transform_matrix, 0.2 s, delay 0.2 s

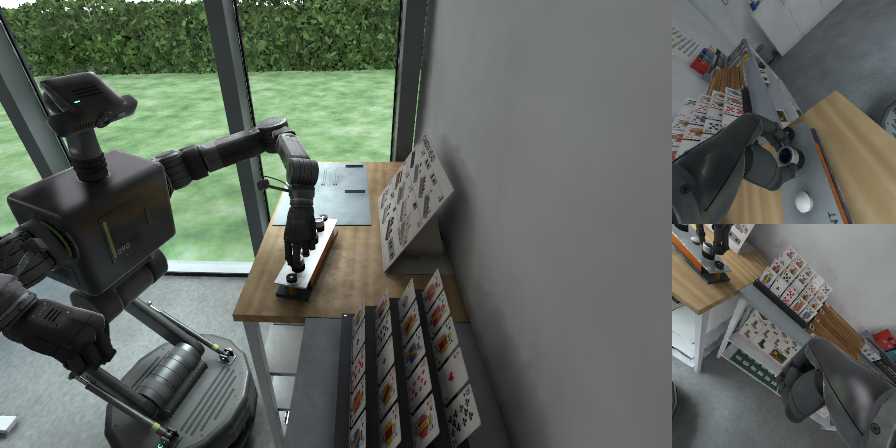R 344 -307 167, 0 0 -100, 94 33 0, 0, tips 21 44 80, 17 48 125, 6 43 74, -10 40 66, -22 39 59. L 496 118 88, 1 1 -100, -26 97 1, 24, tips 17 -28 124, 24 -66 125, 5 -66 125, -10 -43 56, -22 -41 51. Base. Camera 837 -506 654, -29 78 -55, 94 33 -3
right matrix: -0.328 0.945 -0.003 0.344 0.945 0.328 0.002 -0.307 0.003 -0.003 -1.000 0.167; gripper: 0.000; thumb: 0.021 0.044 0.080; index: 0.017 0.048 0.125; middle: 0.006 0.043 0.074; ring: -0.010 0.040 0.066; little: -0.022 0.039 0.059
left matrix: -0.966 -0.259 0.007 0.496 -0.259 0.966 0.010 0.118 -0.009 0.008 -1.000 0.088; gripper: 0.024; thumb: 0.017 -0.028 0.124; index: 0.024 -0.066 0.125; middle: 0.005 -0.066 0.125; ring: -0.010 -0.043 0.056; little: -0.022 -0.041 0.051
base: 0.000 0.000 0.000

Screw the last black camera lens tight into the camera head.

right matrix: -0.328 0.945 -0.005 0.344 0.945 0.328 0.003 -0.307 0.004 -0.004 -1.000 0.166; middle: 0.006 0.043 0.075
left matrix: -0.837 0.548 0.001 0.498 0.548 0.837 0.002 0.117 0.001 0.003 -1.000 0.088; gripper: 0.009; thumb: 0.017 -0.056 0.113; index: 0.022 -0.052 0.121; middle: 0.005 -0.055 0.120; ring: -0.011 -0.043 0.056; little: -0.021 -0.041 0.051
